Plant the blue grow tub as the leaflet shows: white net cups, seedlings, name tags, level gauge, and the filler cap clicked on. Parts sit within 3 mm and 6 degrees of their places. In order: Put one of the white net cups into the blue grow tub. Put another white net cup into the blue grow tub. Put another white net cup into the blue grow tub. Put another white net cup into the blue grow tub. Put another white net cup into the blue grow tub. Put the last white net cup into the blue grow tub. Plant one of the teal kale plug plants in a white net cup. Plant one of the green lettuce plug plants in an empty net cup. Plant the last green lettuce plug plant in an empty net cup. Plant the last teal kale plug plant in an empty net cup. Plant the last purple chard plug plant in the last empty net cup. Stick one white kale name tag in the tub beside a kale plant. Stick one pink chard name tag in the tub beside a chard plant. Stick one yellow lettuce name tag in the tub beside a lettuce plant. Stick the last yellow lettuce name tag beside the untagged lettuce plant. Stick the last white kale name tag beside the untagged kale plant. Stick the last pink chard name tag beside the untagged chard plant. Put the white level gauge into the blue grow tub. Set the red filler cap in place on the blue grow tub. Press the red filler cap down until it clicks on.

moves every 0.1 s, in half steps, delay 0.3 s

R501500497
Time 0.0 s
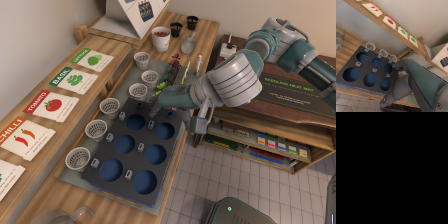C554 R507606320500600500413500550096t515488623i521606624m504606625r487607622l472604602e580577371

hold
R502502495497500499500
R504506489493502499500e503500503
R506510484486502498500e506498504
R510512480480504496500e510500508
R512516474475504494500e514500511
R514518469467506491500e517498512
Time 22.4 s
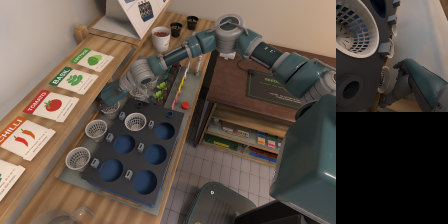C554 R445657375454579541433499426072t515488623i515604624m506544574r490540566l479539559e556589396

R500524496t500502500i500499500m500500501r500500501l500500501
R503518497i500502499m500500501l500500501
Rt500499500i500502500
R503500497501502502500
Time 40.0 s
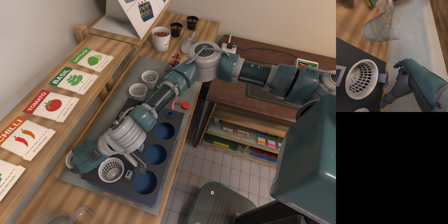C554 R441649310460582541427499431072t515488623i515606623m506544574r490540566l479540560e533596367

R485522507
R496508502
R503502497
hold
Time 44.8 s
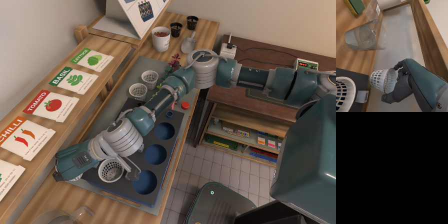C554 R438636299444576534433483427052t515500625i515589625m506544568r490541561l478540555e532600365

R610482486502500481500
R612482494505500487500
R608494501506500493500
R604516507506500495500
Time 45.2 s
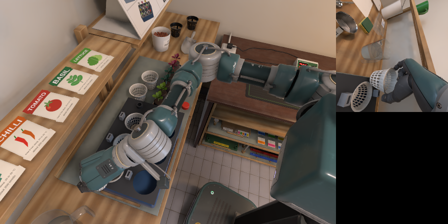C554 R459631292454583532432490428051t515500625i515589625m506544568r490541561l478540555e534596369

R586534511506500495500
R557542509505500497500
R529538506505500497500
R512522501
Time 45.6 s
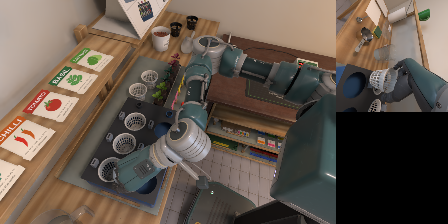C554 R482630292458584535431496427051t515500625i515589625m506544568r490541561l478540555e536594374

hold
hold
hold
hold
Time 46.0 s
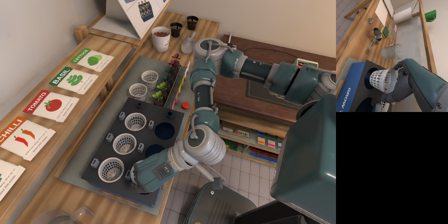C554 R490637294459584537432499427051t515500625i515589625m506544568r490541561l478540555e538598376

hold
hold
R499500498
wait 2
R501500497
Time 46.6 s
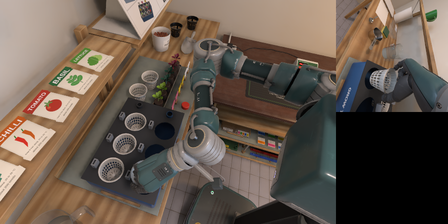C554 R490637294460584537432499427051t515500625i515589625m506544568r490541561l478540555e538598375

hold
R501504497
R498518496501500497500e498500496
R496534495505500496500
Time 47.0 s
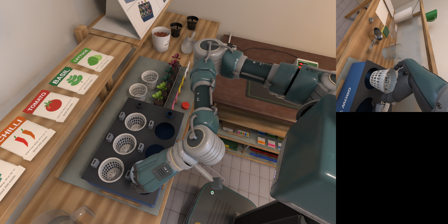C554 R489637294460584537432499427051t515500625i515589625m506544568r490541561l478540555e538598375

R497546495
R500556496
R501552497
R502542499
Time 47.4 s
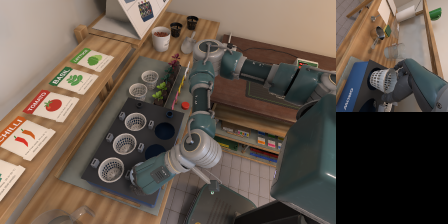C554 R489642293461584539432502427051t515500625i515589625m506544568r490541561l478540555e538598375

R502526499
R502512499
R501504497
hold
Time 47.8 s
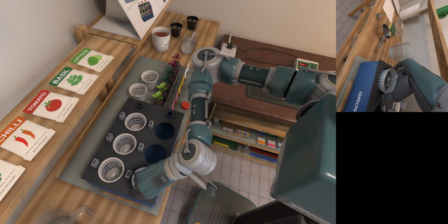C554 R489652293462584539431502427051t515501625i515589625m506544568r490541561l478540555e538605374

hold
Rt500502500i501498500
Rt500501500i500501500
Rt500499500
Rt500498500i500502500
Rt500497500i500502500
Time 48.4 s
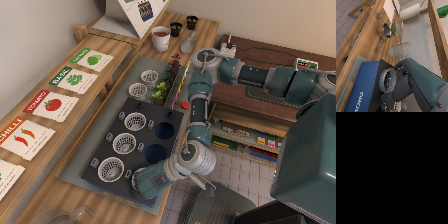C554 R489653293461584539431502427051t515500625i515589625m506544568r490541561l478540555e539606374

Rt500497500i500503500
Rt500492499i501511500m500500502r500500502l500500502
Rt500491498i501514498m500500504r500499503
Rt500493499i501511498m500500504l501499502
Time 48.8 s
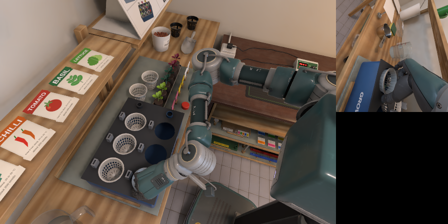C554 R489653293461584539431502427055t515498625i514591625m506544568r490541561l478540555e539606374

Ri500504499m500500503r500500502l500500502
Ri500503499m500500502r500500502l500500502
Rr500500502l500500502
hold
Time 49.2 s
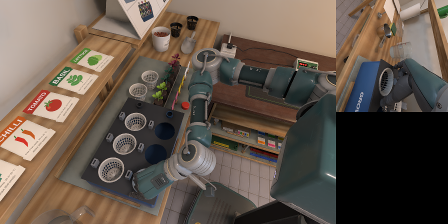C554 R489653293461584539431502427069t515489623i515603625m506544572r490540563l478539557e539606374

hold
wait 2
R502488504499500498500
R500468515497502499500
R498456538494508501500
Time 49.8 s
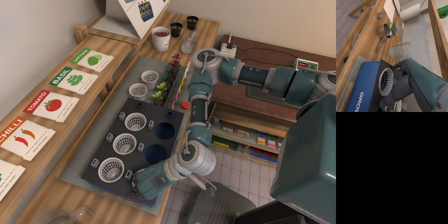C554 R489653293461584539431502427072t515488623i515606624m506544574r490540566l478539560e539606374

R496454568491514500500
R494464591488518497500e555476571
R490478602488520497500
R485490606489520496500
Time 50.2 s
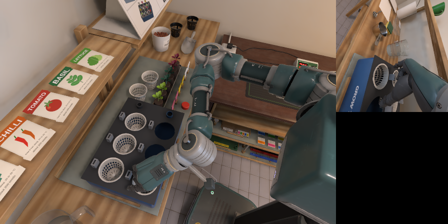C554 R488647299463585537429500430072t515488623i515606624m506544574r490540566l478539560e541603378

R484498604489520496500
R483500605489520496500
R483500605490520493500
R483500605490520493500e560488538
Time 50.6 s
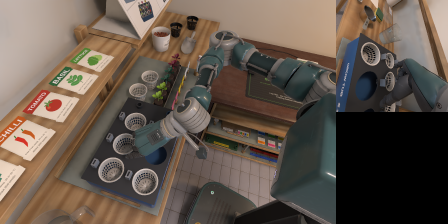C554 R486643321470589534420496440072t515488623i515606624m506544574r490540566l478539560e553600392

R483502605489522496500e557490533
R483502605489522496500
R480504604489520496500
R480508604491520495500
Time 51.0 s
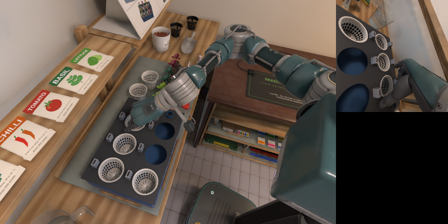C554 R483643344479593531412496453072t515488623i515606624m506544574r490540566l478539560e567599402

R480514604491520495500
R479516602490520493500
R477520603490520493500
R478526600491520495500e505500502
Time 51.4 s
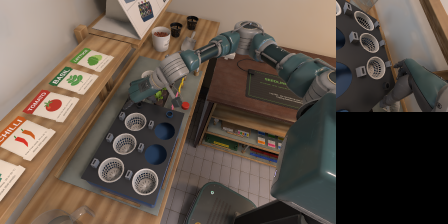C554 R479645366487596526406496468072t515488623i515606624m506544574r490540566l478539560e577598407

R482534594491520495500
R488536578494516496500
R495536555497512497500
R497526532497508499500
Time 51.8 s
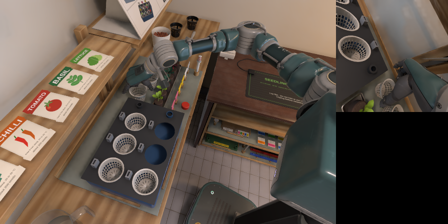C554 R474650388494598520402498482072t515488623i515606624m506544574r490540566l478539560e580599408

hold
R499502498
hold
R501500497
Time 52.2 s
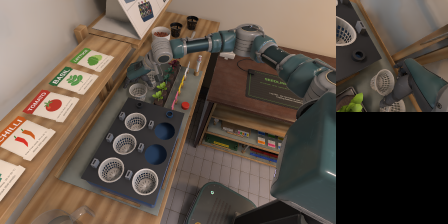C554 R473657399498599517401500490072t515488623i515606624m506544574r490540566l478539560e579601407

hold
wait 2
R504510498t500503501i500497501
R504520498501500502500t500506502
R502526499t500507502i500496501m500500498r500500498l501500498
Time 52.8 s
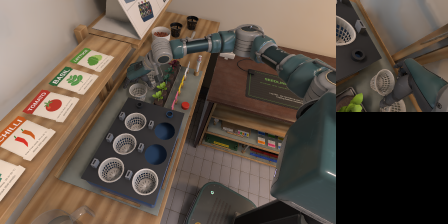C554 R473657399498599517401499490072t515488623i515606624m506544574r490540566l478539560e579601407

R501526497t500502501m500500501r500500501l501500500
R500518496t500498499i499500500m500500501r500500501
Rt500497499i500501500l500500501
R501500497
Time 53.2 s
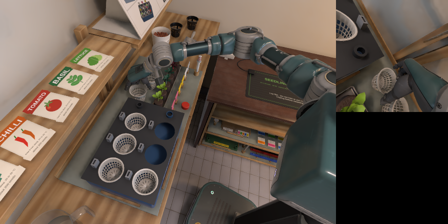C554 R473661399497598517401499490064t515494625i515602625m506544573r490540565l479539559e580603407

hold
hold
hold
Rt500504500i500497500
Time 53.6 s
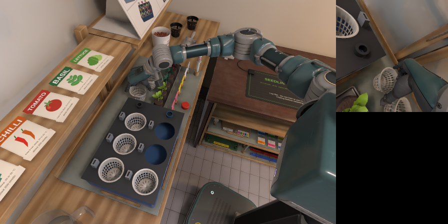C554 R473663399497598517401499490067t515491624i515602625m506544574r490540566l479539560e580604406

Rt500510501i500492501
Rt500513500i500488500
Rt500503501i500497501
Rt500503500i500497500m500500497r500500498l500500498
Rt500505500i500495500r500500497
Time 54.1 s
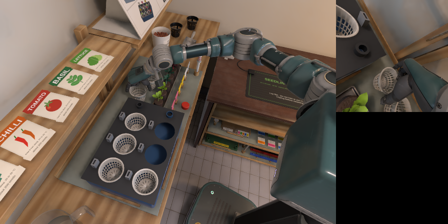C554 R473663399497598517401499490060t515496624i515598625m506544574r490540566l479539560e580604406

R502494495t500505500i500495500m500500497r500500497l501500497
R504476494m500500497r500500497
R508452488501500502500m500500497r500501498l500501498
R518426476502498504500t500505500i500495500r500501498
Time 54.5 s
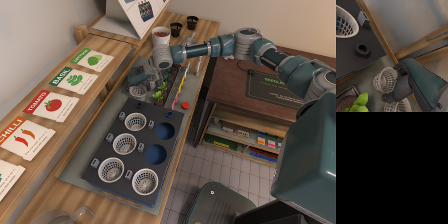C554 R473663399497598517401499490053t515500625i515593626m506544572r490540565l479539558e580604406

R528412461503496505500l500501499e525460515
R537410447503496505500e529460515
R541416437503496505500
R542428425502494504500
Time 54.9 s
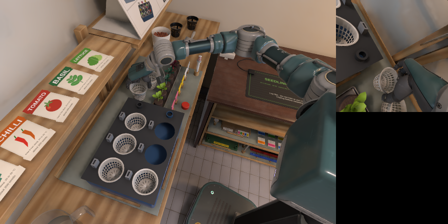C554 R475654397495598518401497489052t515501624i515592625m506544569r490541562l479540556e582601408

R540440415500492500500
R535458404498492496500
R529470396498492496500
R525480392498494496500
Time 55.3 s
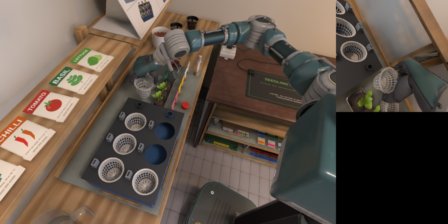C554 R483637385490598520401493486051t515502624i515591625m506544569r490541561l479540555e588594411

R523488388497494495500e454490486
R520492387497492495500e444492480
R519496388498492496500t500506501i500494501e441492477
R519502390498494496500
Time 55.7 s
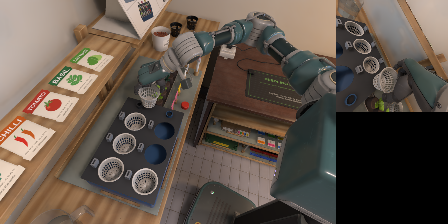C554 R489630364491598518402495480050t515502624i515591625m506544569r490541561l479540555e584592410

R520510391500494496500
R518518392500494496500
R515528398501494497500
R508530421499494498500
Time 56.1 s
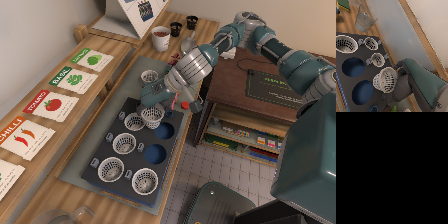C554 R494629341493598516403497476050t515503625i515591626m506544569r490541561l479540555e571590405

R502528446
R501518473
R501508488
R501502497
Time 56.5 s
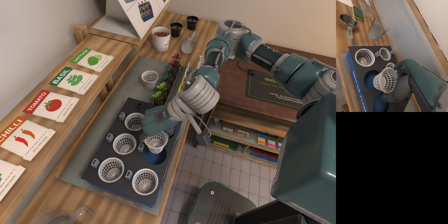C554 R496634321495599516404500471049t515503625i515590626m506544569r490541561l479540555e557593396

hold
hold
hold
R502518499503500503500
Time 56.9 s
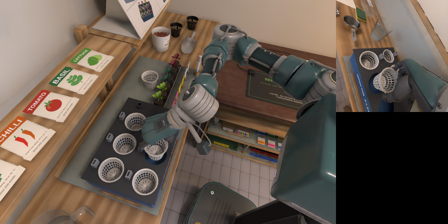C554 R496637318495599516404500471049t515503625i515590626m506544569r490541561l479540555e555595394

R500536500505500502500e498510496
R502552499
R501556497
R503556497
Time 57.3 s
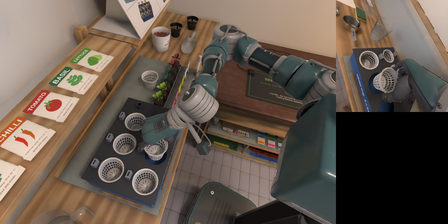C554 R496638318494598517404499471049t515503625i515590626m506544569r490541561l479540555e555596394

R501546497
R501528497
R501512497
hold
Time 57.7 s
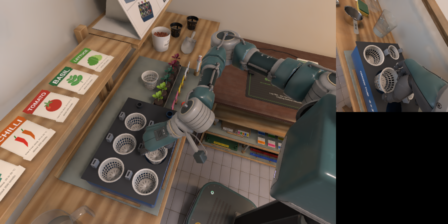C554 R496650318494598518404500471049t515503625i515590626m506544569r490541561l479540555e555602393

hold
Rt500503500i500498500
Rt501500500i501500500
R502502499502500499500t500499500i500501500
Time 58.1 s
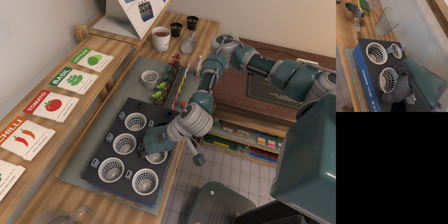C554 R496653318494598518404499471049t515503625i515590626m506544569r490541561l479540555e556604393

Rt500498500i500502500
Rt500498500i500502500
R499502498t500497500i500503500
Rt500492500i500510500m500500502r500500502l500500501
Rt500489498i501515497m500500504l500499502
Rt500491498i501514496m500500504r500499503l500499503
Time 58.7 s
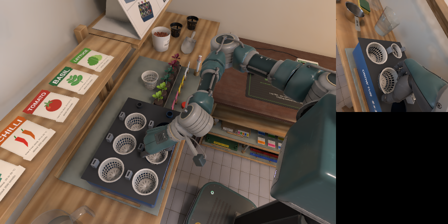C554 R497653318494598518404499471053t515500625i515592626m506544569r490541561l479540555e556604393

R501498497t500494498i500506498m500500503r500500502
Ri500500501m500500502r500500502l500500502
Rt500499500r500500502
hold
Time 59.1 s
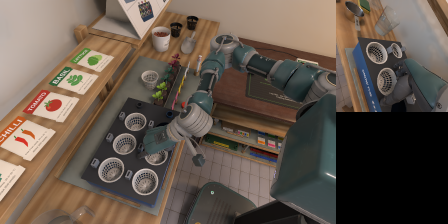C554 R496654318494598518404500471071t515489623i515608622m506544572r490540564l479539558e556604393

hold
hold
hold
hold
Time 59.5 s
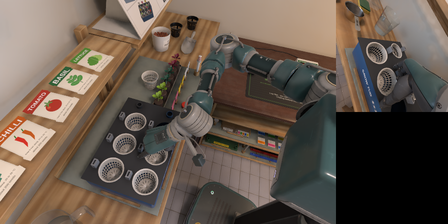C554 R496653318494598518404500471071t515488623i515604624m506543574r490540566l478539559e556604393

hold
R497488499
R489466501499498503500
R481452522497498503500
R476454557495500503500
R477468588494504501500e565474549
R481484601494504501500e573478548
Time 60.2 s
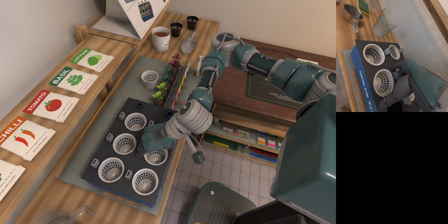C554 R495649319493598518405498470071t515488623i515604624m506543574r490540566l478539559e556602394

R485498606496504500500
R488504607496504500500
R488504607496506500500
R488504607495506498500
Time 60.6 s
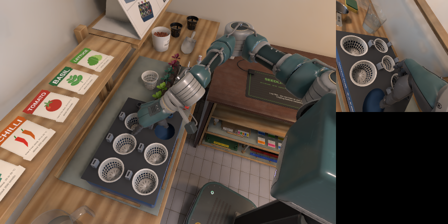C554 R490643338492599514404497472071t515488623i515604624m506543574r490540566l478539559e567597402

R488506607497506497500
R491506608497504499500
R491506608496504500500e541494512
R491506608496506500500e530494508
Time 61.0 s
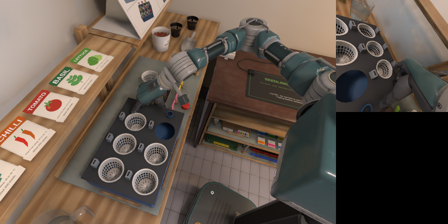C554 R487644361494599511403497476071t515488623i515604624m506543574r490540566l478539559e581596408

R488506607497506499500e522498505
R490506606497506499500e510502502
R491508608496506500500e507504501
R491510608496506500500
